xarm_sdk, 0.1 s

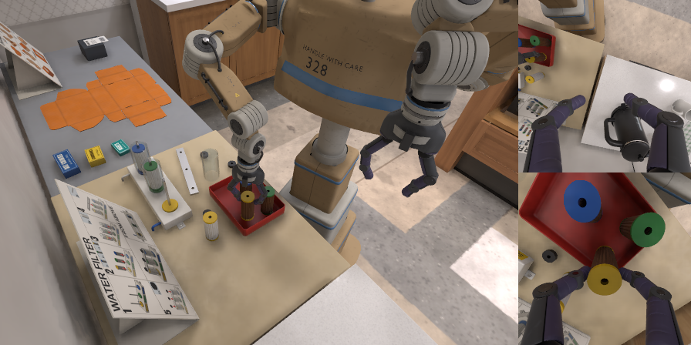R 360 -103 114, 0 0 -100, -35 94 0, 34, tips 0 -26 145, 0 25 145. L 405 239 462, 0 0 -100, -1 100 0, 54, tips 0 35 146, 0 -35 147. Base. Camera 871 255 888, -58 -37 -72, -56 82 4
right.set_servo_cartesian([359.6, -102.7, 114.4, 180.0, -0.3, -159.4])
right.set_gripper_position(231)
right.move_thumb(0.0, -25.8, 145.2)
right.move_index(0.0, 25.1, 145.4)
left.set_servo_cartesian([405.5, 239.1, 462.3, 179.9, -0.2, -179.7])
left.set_gripper_position(361)
left.move_thumb(0.0, 35.3, 145.6)
left.move_index(0.0, -34.9, 146.5)
base.move(0.0, 0.0, 0.0)

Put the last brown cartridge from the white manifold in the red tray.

right.set_servo_cartesian([358.0, -99.8, 95.4, 179.9, 0.0, -159.4])
right.set_gripper_position(132)
right.move_thumb(0.0, -5.2, 138.1)
right.move_index(0.0, -4.7, 133.7)
left.set_servo_cartesian([405.5, 238.9, 462.2, 179.9, -0.2, -179.7])
left.set_gripper_position(362)
left.move_thumb(0.0, 35.5, 145.6)
left.move_index(0.0, -34.9, 146.6)
